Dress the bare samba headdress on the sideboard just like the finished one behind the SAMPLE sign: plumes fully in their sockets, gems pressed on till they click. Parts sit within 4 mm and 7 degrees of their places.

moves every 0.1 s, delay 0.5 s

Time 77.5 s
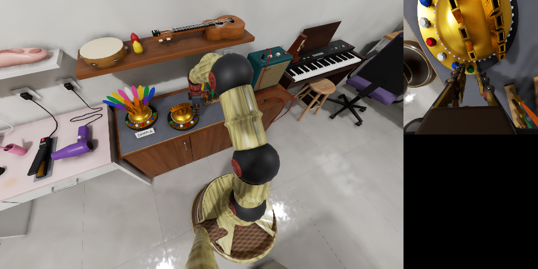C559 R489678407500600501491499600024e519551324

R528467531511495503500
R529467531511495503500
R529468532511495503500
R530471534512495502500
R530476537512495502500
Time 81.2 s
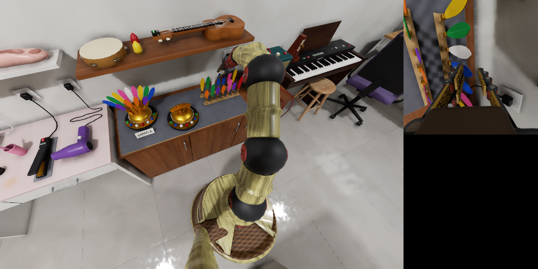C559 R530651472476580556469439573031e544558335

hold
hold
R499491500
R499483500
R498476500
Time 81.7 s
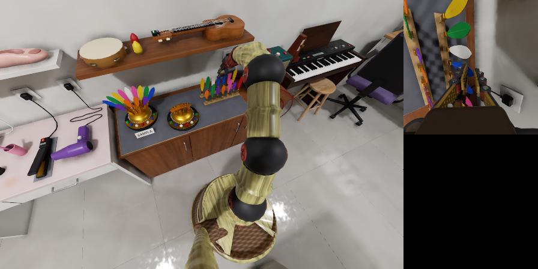C559 R530651472477580555468440573014e544558335

R495474499504500501500
R487476493507501500500
R477479484509502499500
R467482474508502497500
R460481471508502495500
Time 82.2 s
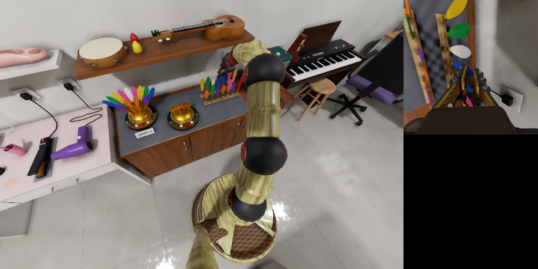C559 R530649471477581554468442575012e543557335

R456482470506502494500
R454485470503502494500
R454487470499502493500
R454489469497502492500
R455490469496503492500
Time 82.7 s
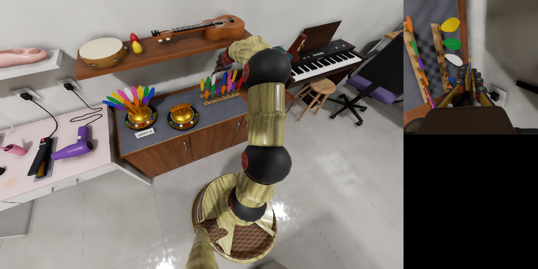C559 R522638465480576562469435569002e539549324

R456492469495503492500
R456495469494503491500
R456497468493503491500
R457498467493504491500
R457500467493504491500
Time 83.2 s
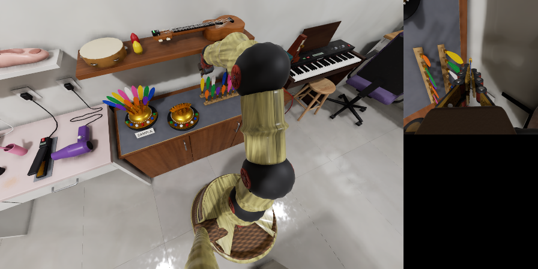C559 R495631448493575566462437568002e526539308

R457501467493504491500
R457501467492504491500
R457502466491504490500
R457502466491504490500
R456502467492504490500
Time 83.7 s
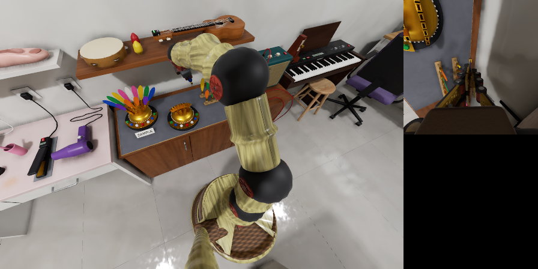C559 R474629432508580559458449575002e516539305

R456502468492504491500
R455502469491504490500
R455502471490504490500
R457504473491504490500
R461506477492503491500
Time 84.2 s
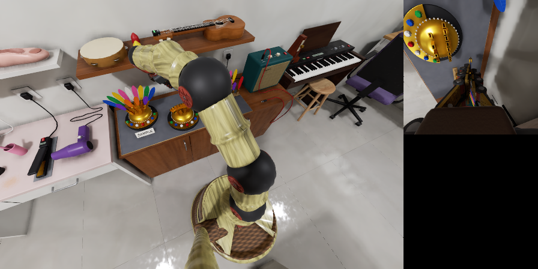C559 R451630415527584547456467584002e500545307

R471508482493503492500
R482511489494503494500
R496513495496501497500
R506512500498500499500
R508505500
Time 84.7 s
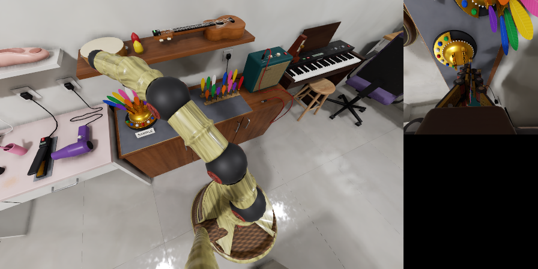C559 R427631399545583532458488590002e477560312

hold
hold
R500500499
hold
hold
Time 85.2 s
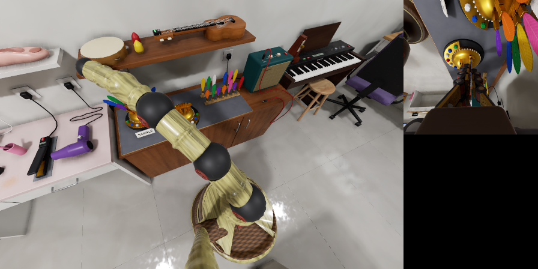C559 R419637394554580525461499592002e467573315

R503498499
R504498499
hold
hold
R502498499
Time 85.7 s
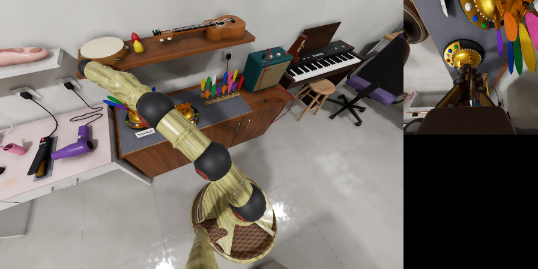C559 R419638395554581524461499592002e467574316

hold
hold
R504500500
R505501500
R506502500
R505502500
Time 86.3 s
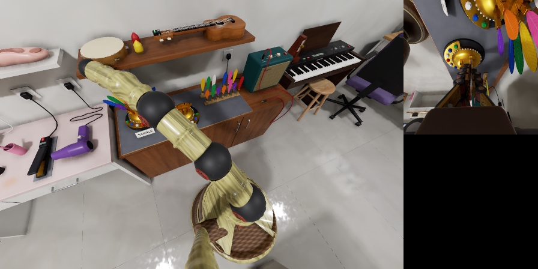C559 R420638395554581524461499592002e467573316

R504502500
R504502501
R504502501
R505502501
R505502501
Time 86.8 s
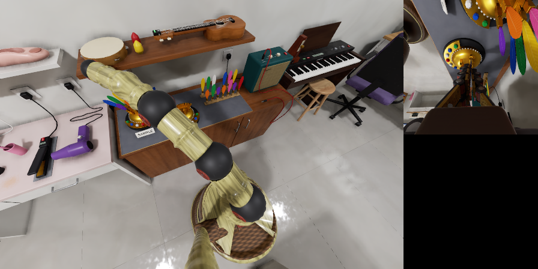C559 R421639395554581524461499592002e468572316

R505502501
R504502501
R504502502
R504503502
R505503501
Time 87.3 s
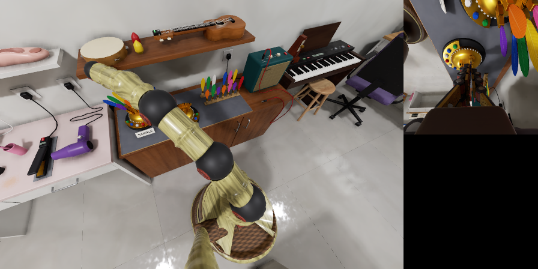C559 R423641396554581524461499592002e469572316

R505502500
R505501500
R506504501
R501499499
R501499499
